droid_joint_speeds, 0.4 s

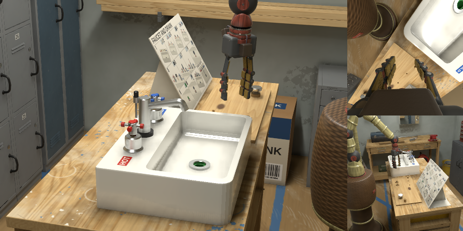R joints -30 -6 31 114 -2 39 -123, 400 208 1022, 4 -1 -100, 43 90 1, 60. Torso joints 246. Base. Camera -469 1630 1606, 57 -73 -37, -79 -62 2

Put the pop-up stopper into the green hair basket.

[0.56, -0.02, 0.01, 0.03, 0.02, -0.03, -0.36, 0.54, 0.000, 0.000, 0.000, 0.000]
